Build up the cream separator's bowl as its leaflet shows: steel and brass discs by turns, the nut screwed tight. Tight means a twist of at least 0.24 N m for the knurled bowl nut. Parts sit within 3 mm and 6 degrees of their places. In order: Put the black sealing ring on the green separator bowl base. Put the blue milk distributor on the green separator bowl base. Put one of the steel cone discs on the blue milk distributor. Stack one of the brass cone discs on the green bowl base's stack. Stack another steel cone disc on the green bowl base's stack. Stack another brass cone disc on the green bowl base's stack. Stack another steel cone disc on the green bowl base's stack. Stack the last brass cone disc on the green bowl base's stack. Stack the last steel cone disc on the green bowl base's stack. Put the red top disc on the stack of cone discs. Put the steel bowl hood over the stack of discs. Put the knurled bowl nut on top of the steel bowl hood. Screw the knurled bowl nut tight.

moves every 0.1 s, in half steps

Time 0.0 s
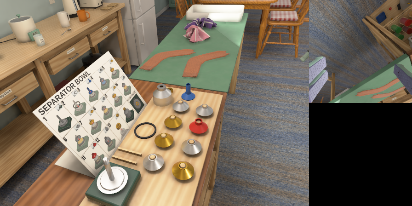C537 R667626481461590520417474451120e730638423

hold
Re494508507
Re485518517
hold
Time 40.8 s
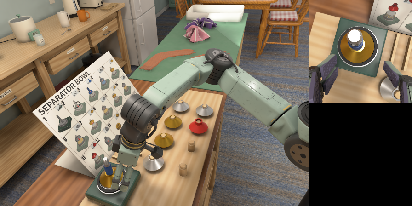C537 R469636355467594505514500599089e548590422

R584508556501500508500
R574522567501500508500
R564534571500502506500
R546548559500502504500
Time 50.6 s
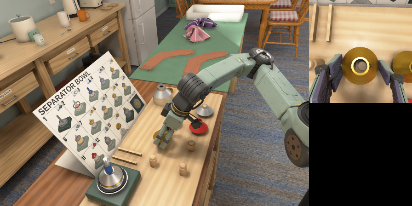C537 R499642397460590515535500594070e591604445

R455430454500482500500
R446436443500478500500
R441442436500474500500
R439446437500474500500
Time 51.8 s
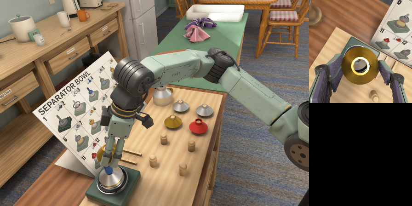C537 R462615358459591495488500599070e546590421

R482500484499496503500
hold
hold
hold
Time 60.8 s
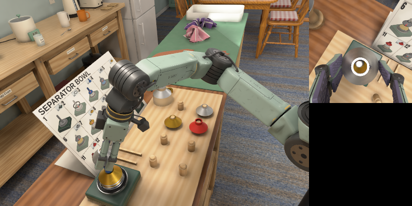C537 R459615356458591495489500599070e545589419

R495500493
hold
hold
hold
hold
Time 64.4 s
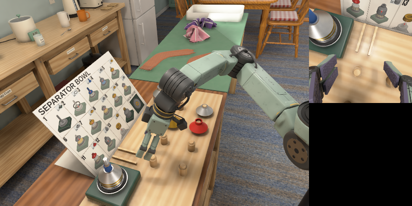C537 R487631379457590506514500599090e571598438

R558510593499534498500
R558510593499534498500
R556510592501532497500
R556514592501532497500
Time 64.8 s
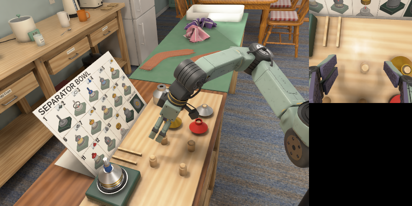C537 R499633399461591516537500593090e589600443

R557518593500532500500
R551526589500528500500
R546538585502524499500
R532552567501518497500
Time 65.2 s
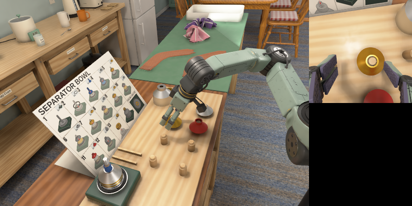C537 R508639416464590522553500585090e607604445

R515558546499514498500
R502550525
R498536512
R498518501
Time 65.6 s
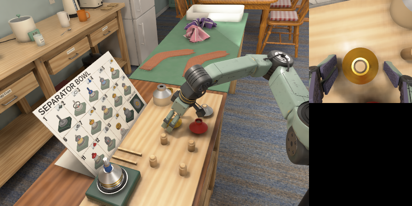C537 R510649423466591524558500581090e611610446

hold
hold
hold
R500500500500500500473
hold
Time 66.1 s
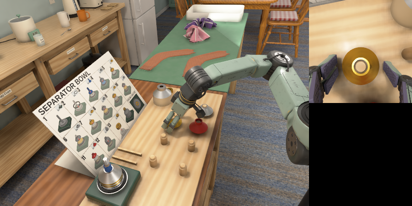C537 R510650422466591524558500581088e611610446

hold
hold
hold
hold
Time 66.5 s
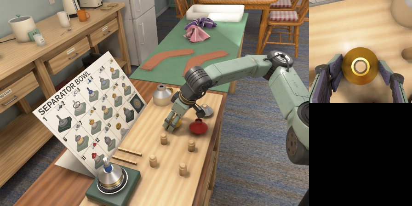C537 R510650422466591524558500581069e611610446

hold
R500500500500500500492
hold
hold
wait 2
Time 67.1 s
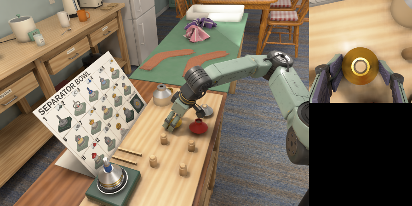C537 R510650422466591524558500581069e611610446

R499480498e494500500
R496460495500498500500e491486499
R484444478500494500500e475468497
R470436460502490499500e453458496
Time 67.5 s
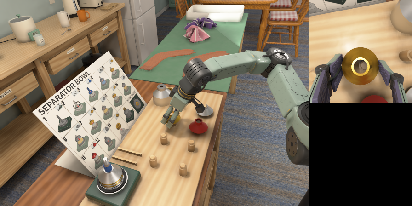C537 R508641419465591523556500583069e609607446

R454442441502486499500
R445452430500484500500
R441460421501482502500
R440466419499482503500
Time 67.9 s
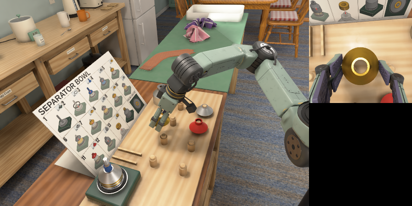C537 R498632406463591520547499588069e593598443

R439468422498480501500
R439468422500478500500
R441468421501480502500
R441468421499480503500
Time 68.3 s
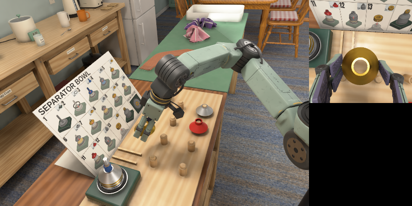C537 R483624387460591514532500595069e575592438

R438468420498478501500
R438470420500480500500
R440474419501482502500
R441476421501482502500
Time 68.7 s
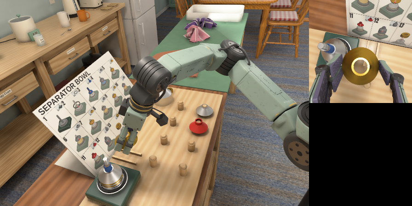C537 R470618370459591508518500598069e559587428

R441480423499484503500
R445486430499488503500
R456494442499490503500
R470498459500494500500e463504470
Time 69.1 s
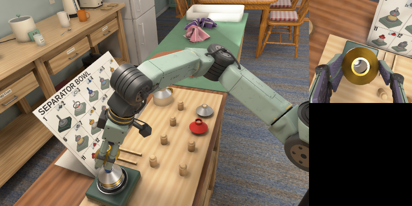C537 R460615356458591504509500600069e546585418

R484500483
R496500495
R500500500
hold
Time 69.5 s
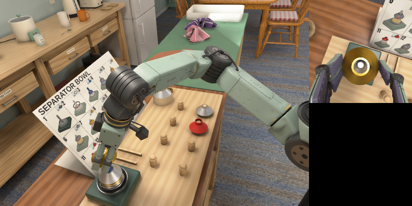C537 R459615355458591504509500600069e544586416

R500502500
R500516500
R500532500
R500550500
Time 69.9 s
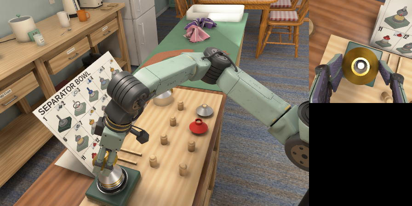C537 R459619355458591504509500600069e543587416

R501558502500498500500
R501556502
R501546502
R500534500
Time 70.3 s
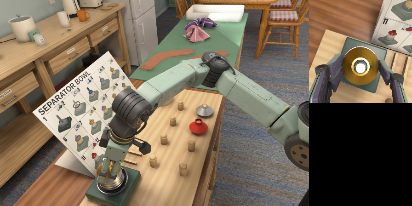C537 R459631355458591504508500600069e543592419

R500526500
hold
hold
hold
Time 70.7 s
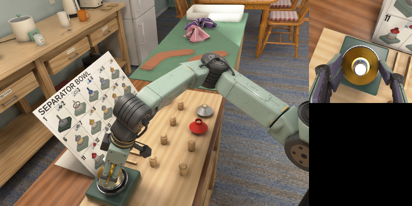C537 R459633355458591504508500600069e543594420

R500500500
R500500500500500500514
R500500500500500500513
hold
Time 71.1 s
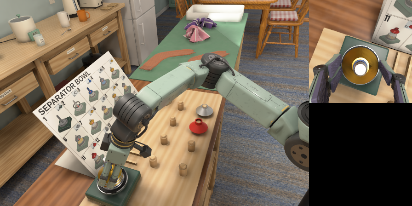C537 R459633355458591504508500600073e543594420

hold
hold
hold
R521494498500500500508
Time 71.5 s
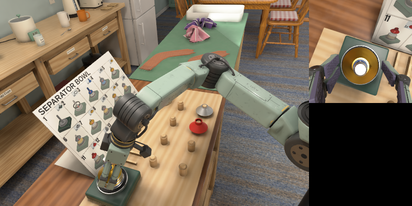C537 R459633355458591504508500600082e543594420

R543486499500502500500
R568478513501506502500
R584478530500510500500
R589484547499514498500
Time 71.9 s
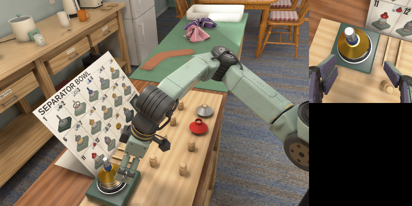C537 R474629359457590506513500599090e552591425

R587490563499518498500
R583496574499520498500e583506548
R577498576499522498500e583510543
R577502580501524497500e586512540
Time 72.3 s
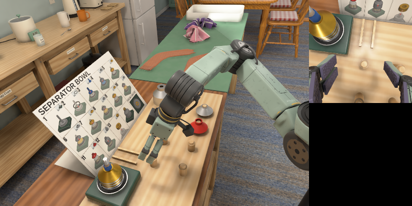C537 R491628374459590511528501596090e569591435

R577502580501526497500
R575502581499528498500
R576502583499528498500
R576502583501528497500
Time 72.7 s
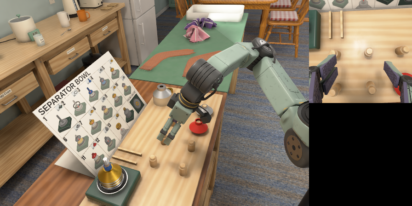C537 R507628391462590519546501589090e589594442

R575500581501528497500
R575502581499528498500
R576502583499528498500e611508497
R573502582499526498500e617494484
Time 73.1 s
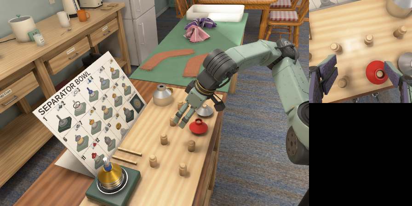C537 R523628408467591526562501578090e611598443

R575504581501524497500e611504480
R573512582501524497500e599526482
R569524582499524498500e587538481
R560540577499522498500
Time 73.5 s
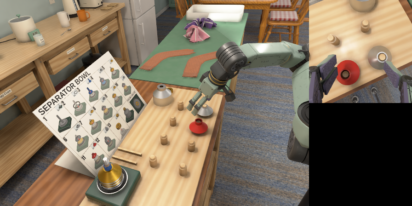C537 R538632425472591530575501566090e634602439

R551554570502518499500
R534568555502514499500
R515570535500510500500
R503558518500506500500
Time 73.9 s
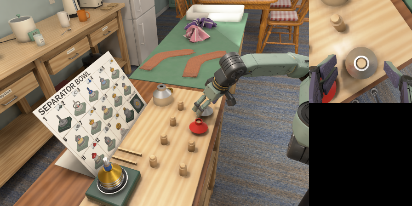C537 R544644435475591533580501560090e644612436

R497540508
R497520503
hold
hold
hold
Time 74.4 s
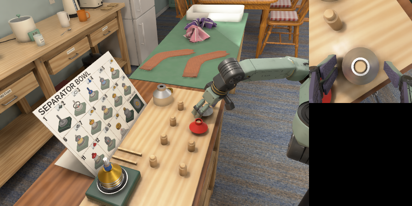C537 R544650436475591533581500559090e645615436

R500500500500500500472
hold
hold
hold
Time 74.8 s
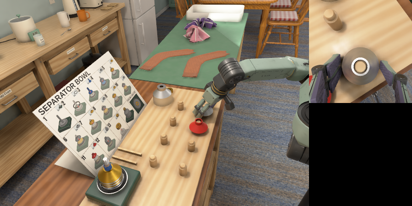C537 R544650436475591533581500559076e645615436

hold
hold
hold
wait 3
R499478498
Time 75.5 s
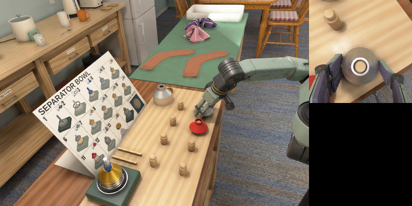C537 R544650436475591533581500559070e645615436

R493456494500496500500
R475440476500490500500
R453440455500484500500
R436450440502480499500
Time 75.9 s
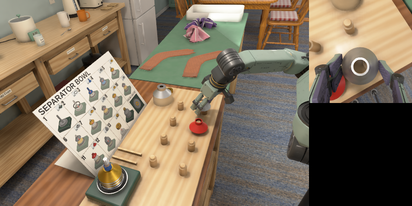C537 R540640433474591532578501563070e638608438

R428464431500476500500
R422472427500474500500
R421474425500472500500
R420474423498468501500
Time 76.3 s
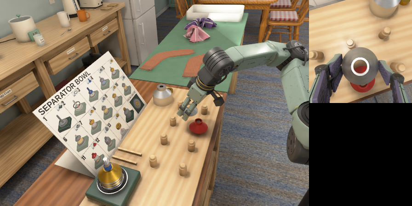C537 R523632416469591527564499577070e618599442

R420474423499468503500
R421476425499468503500
R420476423500466500500
R421476425500466500500
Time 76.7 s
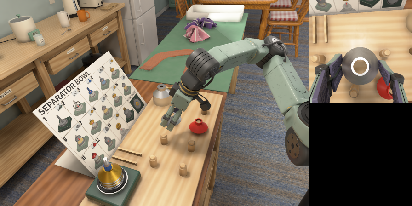C537 R506626400464591518544499590070e597593442

R422476427499468503500
R419476426499468503500
R418476424501468502500
R420476423501468502500
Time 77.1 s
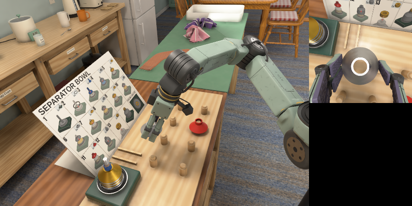C537 R489621384460591509521500598070e577589437

R422478427499470503500
R422478427498472501500
R422482427500474500500
R422486427501478502500
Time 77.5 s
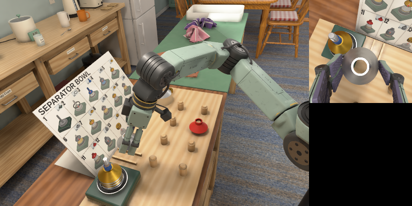C537 R472617368460592500500500600070e559587428

R425488430499480503500
R440494445499484503500
R459498463499490503500
R480500484
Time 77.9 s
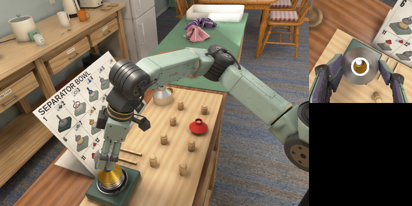C537 R460615355459591495489500599070e546587419

hold
hold
hold
hold
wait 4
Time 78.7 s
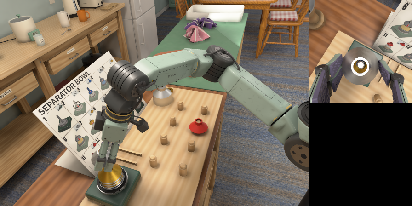C537 R459615355459591495489500599070e546587418

R501522502
R501546502
R499564503
R500566500
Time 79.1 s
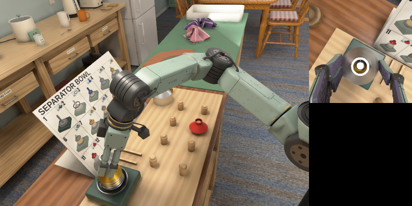C537 R459623355459591495489500599070e546590420

R500554500e496530510
R500536500
R500520500
hold
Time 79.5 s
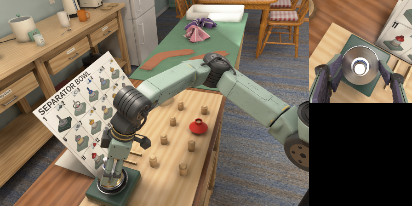C537 R459632355459591495489500599070e546595422

hold
hold
R500500500500500500514
R500500500500500500512
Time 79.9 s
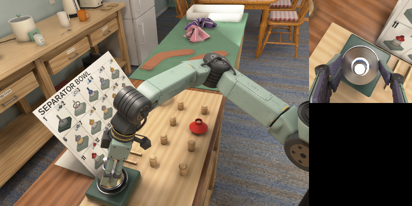C537 R459632355459591495489500599071e546595422

hold
hold
hold
hold
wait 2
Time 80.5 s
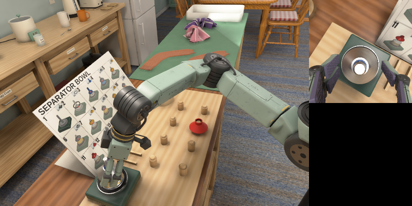C537 R459632355459591495489500599082e546595422

R519492503500500500508
R542484506
R564480519500506500500
R580484531501512497500
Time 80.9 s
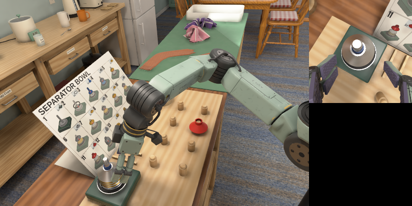C537 R469629358458591496492500600090e551593426

R588490543501516497500
R587496552501520497500
R586502561498526496500
R584506565498528496500
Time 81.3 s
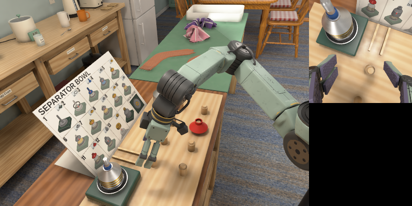C537 R485628368459591502505500600090e567591434

R582510567500530496500
R581510568500530496500
R581510570500532496500
R581510570498532496500
